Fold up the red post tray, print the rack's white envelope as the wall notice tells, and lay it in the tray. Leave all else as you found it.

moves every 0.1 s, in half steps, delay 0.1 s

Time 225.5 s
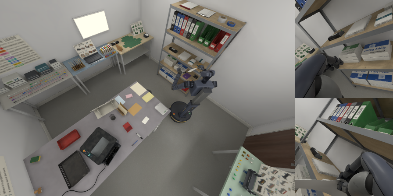C560 R768828621478571567486430570000t514538625i521549625m503548626r487547622l472549610e802884547 L680855613514593533490534407096t515512623i521394624m504394625r487393621l472397603e650882531

B519500511
B527500514
B534500517
B540500521
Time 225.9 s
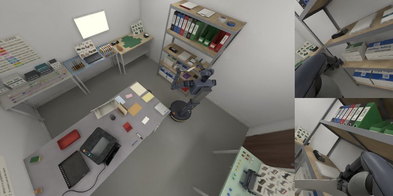C560 R760828632475571566482430569000t514538625i521549625m503548626r487547622l472549610e798884562 L673854619512593534495535406096t515512623i521394624m504394625r487393621l472397603e646882537

B546501527
L498500500 B552501533
B557501535
R496502504 B561501539
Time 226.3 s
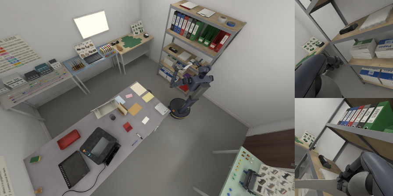C560 R745828654469571563476430567000t514538625i521549625m503548626r487547622l472549610e788884590 L658854633509593535504535406096t515512623i521394624m504394625r487393621l472397603e640882550

L498502502 B564502543
R498500500 B567502545
B568502546
B569503547
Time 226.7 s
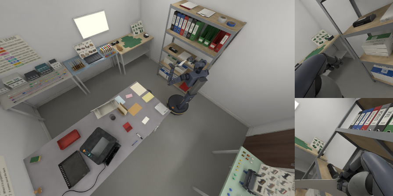C560 R723828679462571559469430564000t514538625i521549625m503548626r487547622l472549610e775884616 L640854648504593535515534407096t515512623i521394624m504394625r487393621l472397603e632882562

B570503548
B570503546
B568503545
B565503543
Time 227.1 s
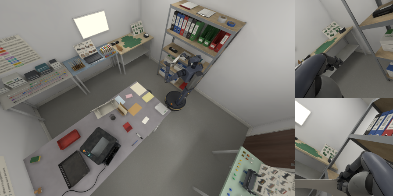C560 R687828708453571552458430558000t514538625i521549625m503548626r487547622l472549610e746884658 L610855664499593536530534411096t515512623i521394624m504394625r487393621l472397603e615882579

B562502541
B558502538
B553502536
B548502532
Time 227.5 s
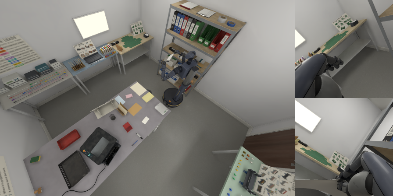C560 R660829725447571546452430553000t514538625i521549625m503548626r487547622l472549610e728884678 L589855673495593535539534415096t515512623i521394624m504394625r487393621l472397603e605882587

B543501528
B536501523
B529501519
L504498498 B522501514
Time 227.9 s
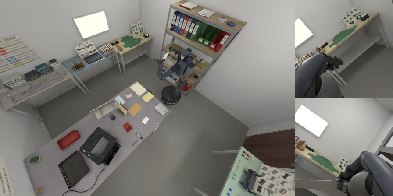C560 R635829737443571541447430548000t514538625i521549625m503548626r487547622l472549610e706884698 L569855678492594534548534419096t515512623i521394624m504394625r487393621l472397603e593882594

R506498497 B514501509
R506498497 L504498500 B506500505
B504500503
B510501504
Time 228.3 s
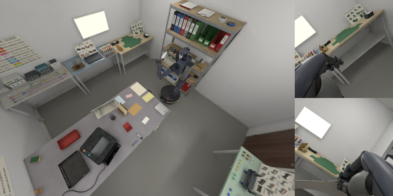C560 R630829740442571540446430547000t513538625i521549625m503548626r487547622l472549610e702884701 L565855680491593534549534420096t515512623i521394624m504394625r487393621l472397603e591882597

B520501505
B529501503
B538500502
B546500503
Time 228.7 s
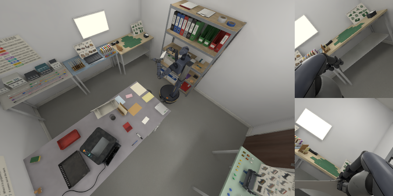C560 R621828746441571539445430546000t513538625i521549625m503548626r487547622l472549610e692884711 L557855684490593534551535421096t515512623i521394624m504394625r487393621l472397603e583882604

R500500502 B552500506
B557500507
B562500508
B566501509
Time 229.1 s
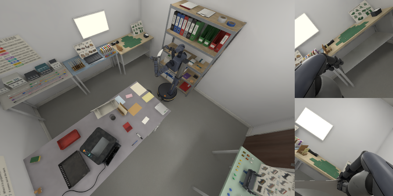C560 R603828762441571538444430545000t513538625i521549625m503548626r487547622l472549610e674884730 L540854699489593534552535422096t515512623i521394624m504394625r487393621l472397603e567882620

B568501510
B568500509
B567500509
B565500511
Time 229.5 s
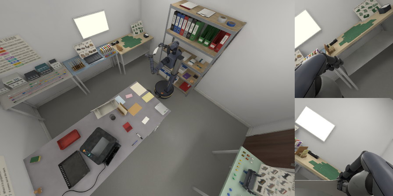C560 R578828782440571536443430543000t513538625i521549625m503548626r487547622l472549610e650884752 L517855718488593534555534424096t515512623i521394624m504394625r487393621l472397603e547882639

B561500510
B556500509
B550500509
B544500508
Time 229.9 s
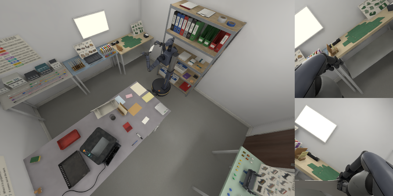C560 R558829797439571534442430542000t513538625i521549625m503548626r487547622l472549610e634884766 L499855731487593533557534425096t515512623i521394624m504394625r487393621l472397603e534882651

B536500506
B527500504
B518500503
B509500502
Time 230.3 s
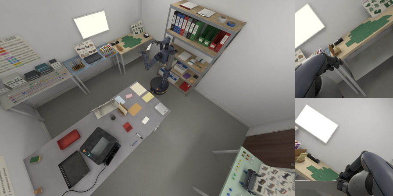C560 R543829808438571533441430541000t513538625i521549625m503548626r487547622l472549610e620884779 L486855741487594533558534426096t515512623i521394624m504394625r487393621l472397603e521882661

B504500504
B507500509
B514500517
B521501524
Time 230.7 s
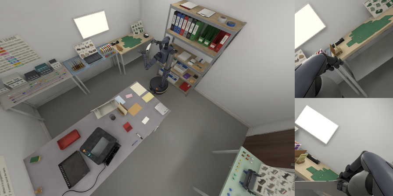C560 R541828808437571532441430540000t513538625i521549625m503548626r487547622l472549610e617884780 L484854740486593533559535427096t515512623i521394624m504394625r487393621l472397603e520882662

L494504503 B528501531
R494502501 L496502498 B535501535
B540501541
B546502549
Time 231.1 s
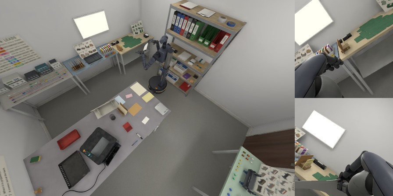C560 R521828809435571526437430534000t513538625i521549625m503548626r487547622l472549610e600884787 L471854736483593532566535433096t515512623i521394624m504394625r487393621l472397603e514882660

B551503556
B556503560
R496500498 B560503563
R498500498 L500500498 B563504567
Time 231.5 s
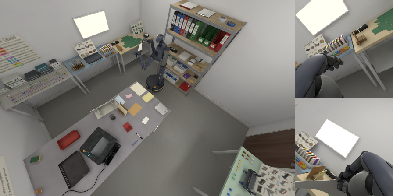C560 R480828804431571513432430522000t513538625i521549625m503548626r487547622l472549610e557884799 L445855723478593528577534447096t515512623i521394624m504394625r487393621l472397603e500882656

L500500498 B566505571
B568505573
B570505573
B571505574
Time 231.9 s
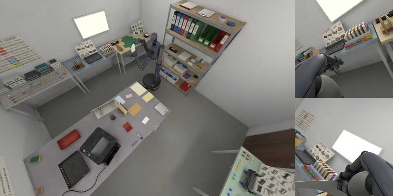C560 R441828791430571499429430508000t513538625i521548625m503549626r487547622l472549610e522884801 L422854704473593523586534463096t515512623i521394624m504394625r487393621l472397603e491882651

B571505575
B570505575
B569505574
B567505572
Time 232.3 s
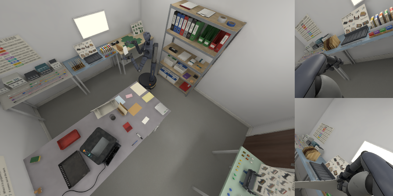C560 R392829762432571481429430489000t513538625i521548625m503549626r487547622l472549610e462884791 L397855673468593515593534486096t515512623i521394624m504394625r487393621l472397603e476882638

B565505569
B562505565
B558504560
B553504555
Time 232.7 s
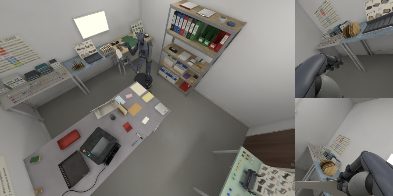C560 R359829729438571467433430474000t513538625i521548625m503549626r487547622l472549610e423884773 L383855644465593508594534507096t515512623i521394624m504394625r487393621l472397603e468882627

B549503551
B543503544
B537502538
L502498502 B531502530
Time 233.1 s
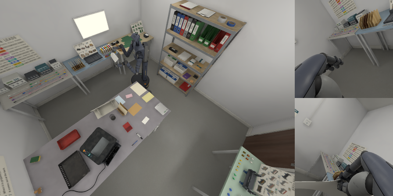C560 R340829701444571458438430464000t513538625i521548625m503549626r487547622l472549610e398884756 L378855620465593502591534522096t515512623i521394624m504394625r487393621l472397603e465882618

R504498504 B525501523
B519501515
R503498506 L500498504 B512501509
B505501504
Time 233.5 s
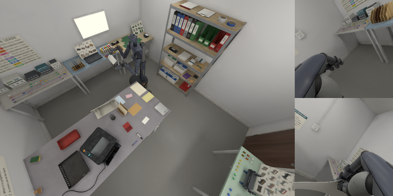C560 R333829687447571454441430459000t513538625i521548625m503549626r487547622l472549610e388884748 L375855609464593500590534528096t515512623i521394624m504394625r487393621l472397603e462882614

hold
hold
hold
hold
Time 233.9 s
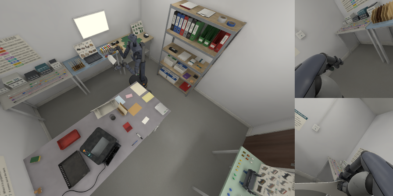C560 R333828688447571454441430460000t513538625i521548625m503549626r487547622l472549610e388884748 L375854610464593499590534528096t515512623i521394624m504394625r487393621l472397603e462882614

hold
hold
hold
hold
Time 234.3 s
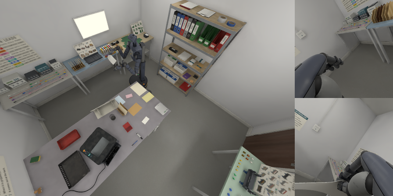C560 R332828687447571454441430459000t513538625i521548625m503549626r487547622l472549610e388884748 L375855609464593499590534528096t515512623i521394624m504394625r487393621l472397603e462882614

hold
B500500500
B502500500
B505500500
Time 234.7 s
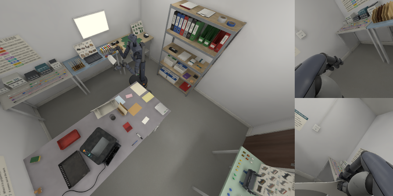C560 R333828687447571454441430459000t513538625i521548625m503549626r487547622l472549610e387884748 L375855609464593499589534528096t515512623i521394624m504394625r487393621l472397603e462882614

B508500500
B512500499
B516500498
B520500497
